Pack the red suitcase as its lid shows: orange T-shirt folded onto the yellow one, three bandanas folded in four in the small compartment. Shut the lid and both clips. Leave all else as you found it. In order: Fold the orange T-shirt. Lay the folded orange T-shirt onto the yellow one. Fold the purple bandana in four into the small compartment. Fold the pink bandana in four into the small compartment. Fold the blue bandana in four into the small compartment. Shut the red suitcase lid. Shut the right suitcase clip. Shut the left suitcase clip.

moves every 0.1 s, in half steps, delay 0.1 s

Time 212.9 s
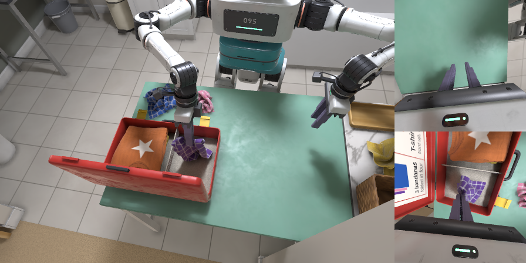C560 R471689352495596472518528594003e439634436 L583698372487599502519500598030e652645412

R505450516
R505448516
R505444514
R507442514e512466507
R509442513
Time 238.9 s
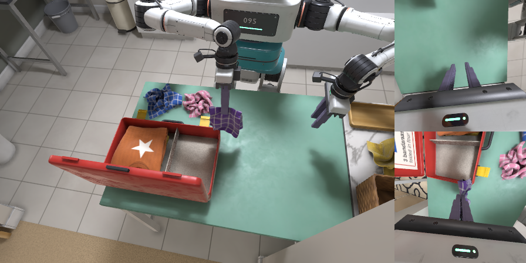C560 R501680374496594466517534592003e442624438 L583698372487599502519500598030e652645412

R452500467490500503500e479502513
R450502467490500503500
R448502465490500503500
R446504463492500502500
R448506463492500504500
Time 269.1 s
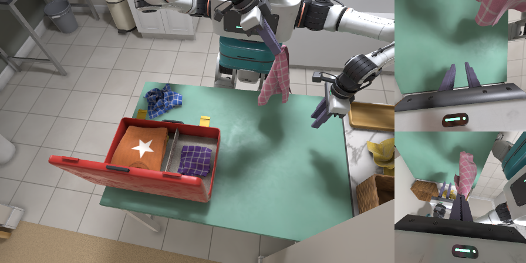C560 R545642405556582484520505598003e444613445 L583698372487599502519500598030e652645412

Le498530492
Le495534490
Le493530490
Le493530490
Le493530490
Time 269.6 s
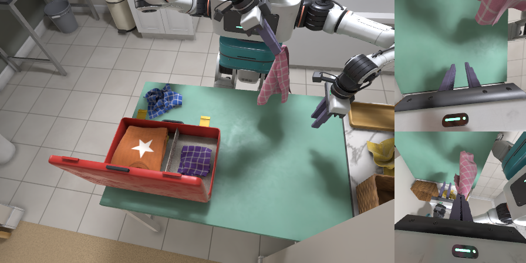C560 R545642405556582484520505598003e444613445 L583698372487599502519500598030e651652410

R500498500e500498500 Le491532491
Re500498500 Le489534491
Le487536491
L500500500502500500510e487534491
R498500496500498500500 L498498502504500504500
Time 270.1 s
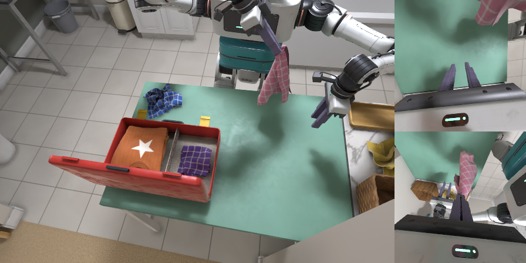C560 R545642405556582484520505598003e444613445 L583698371487599502519501598030e649661408

R498500494500494500500 L496494504505498510500
R498500494500490500500 L497492508507498514500
R498500494500490500500 L497494510509500515500e519490517
R496500492500490500500 L495492508509500517500
R496500492500488500500 L493490508509498517500
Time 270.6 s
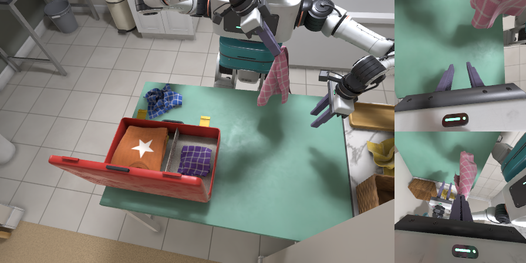C560 R545642403557582488514505599003e445615444 L582697373478597507518497598040e651663410

R496500492500488500500 L493490510509498519500
R496502492500488500500 L493490510509498519500
R496500492500488500500 L493490512511498521500
R495500490500486500500 L493488512511498521500
R495500490500486500500 L493488512511498521500
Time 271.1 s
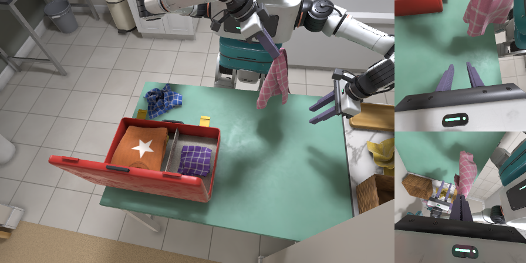C560 R543642401558582494503505600003e446618441 L580694376460590515518491598040e655663415

R495500490500486500500 L493488512511498523500
R493500488500486500500 L493490514513498523500
R493500488500486500500 L493488514513498523500
R495500490500486500500 L491488513511498523500
R495500490500484500500 L491488513511498523500
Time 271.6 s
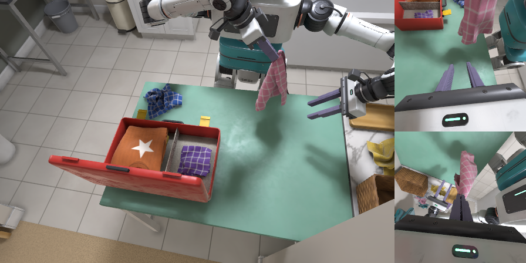C560 R542642398558582502489505599003e449621437 L578691379442578524518484597040e659663420

R493500490500484500500 L491488515513498523500
R493502488500486500500 L493488512514498525500
R495500488500486500500 L493488512511498523500
R495500490500486500500 L493488514511498523500
R495500490498486502500 L493488514511498523500
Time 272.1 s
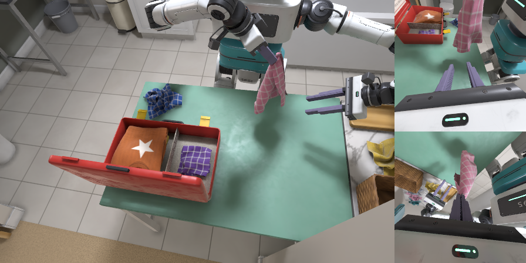C560 R540642395557581511475505597003e454623434 L575687383426560530521477595040e663663426

R495500490498486502500 L493490512511498521500
R495500490500488500500 L493490512511498521500
R493500490500488500500 L493490510511498521500
R493500490500488500500 L493490510511500519500
R496500492500488500500 L495490510509500517500
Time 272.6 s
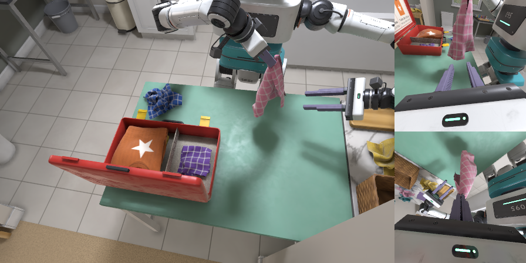C560 R539642393555582517463505593003e460623432 L573684386415539534524472593040e665662430

R498500492500490500500 L495492510509498517500
R498500492500490500500 L493492510509498515500
R496500494500492500500 L493492510509500513500
R496500494500492500500e506500502 L497494508507500512500e500516506
Re508492500 L498496504504500508500e500518506
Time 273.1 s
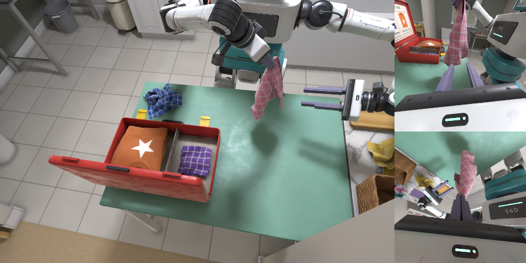C560 R538642391553581523454505589003e466623430 L572682389410523536528468591040e666661432

hold
hold
hold
hold
hold
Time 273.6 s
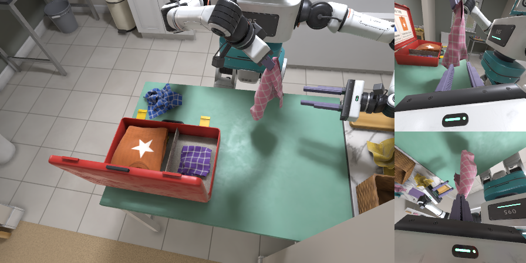C560 R538642390553581524452505588003e467622430 L571681390409519536529468590040e666664433

hold
hold
hold
hold
hold
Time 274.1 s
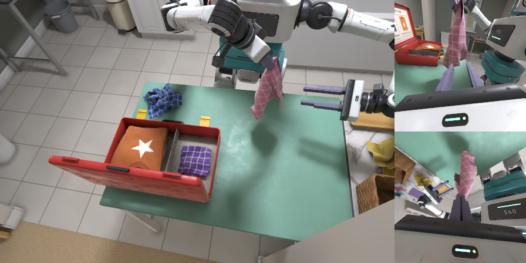C560 R538642390553582524453505588003e467622430 L571681390409519536529468590040e666664433

hold
hold
hold
hold
hold
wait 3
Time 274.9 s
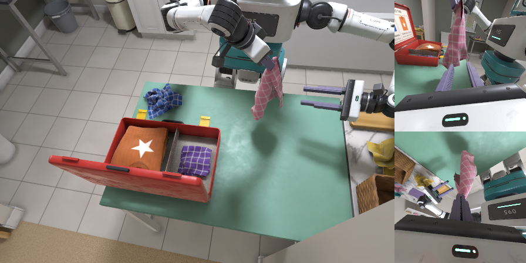C560 R538642390553582524453505588003e467622430 L571681390409519536529468590040e666664433

hold
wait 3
L496502500500502500497
L492502499500506500500
L488502499500508502500
L484504499502508502500
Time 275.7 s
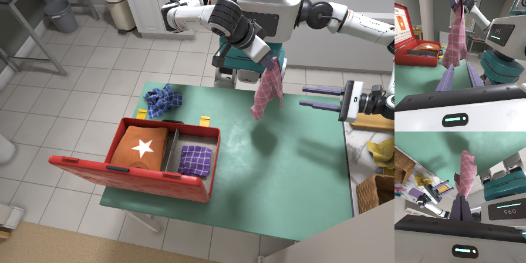C560 R538642390553582524453505588003e467622430 L570682390410519539532468589040e665666431

L482504501502510500500
L480504501502512500497
L478504503502512502500
L476506503502512502500
L474506506500510502500
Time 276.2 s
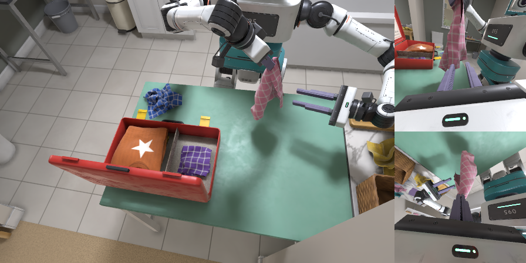C560 R538642390553582524453505588003e467622430 L565683390414517549541466585034e659675424

L472504508500508500497
L475504510
L475506514502502500500
L475506516
L477504515500500500497
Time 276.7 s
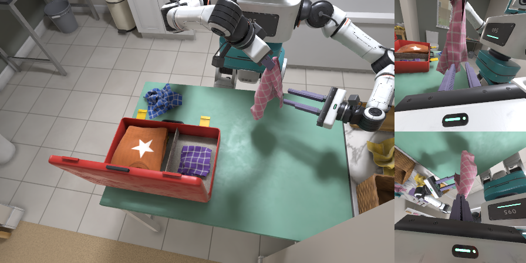C560 R538642390553582524453505588003e467622430 L558684393417516553546466582031e654680420

L479504517
L483504515
L491502509
hold
hold
